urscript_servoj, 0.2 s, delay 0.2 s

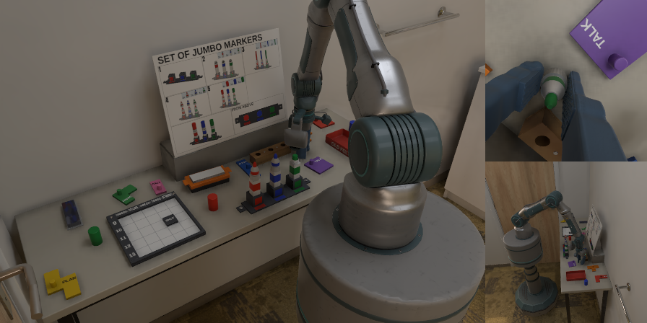R joints 36 54 102 -1 25 -61, 471 -320 13, -1 0 -100, -43 90 1, 27. Torso joints 251. Base. Camera -233 610 784, 60 -56 -57, -70 -72 -2
servoj([0.6258, 0.9351, 1.7717, -0.0127, 0.4402, -1.0627])
rq_move(179)
set_torso([0.251])
set_base([0.000, 0.000, 0.0000])

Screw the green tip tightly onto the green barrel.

servoj([0.6211, 0.8030, 1.8485, -0.0062, 0.4866, -1.1735])
rq_move(196)
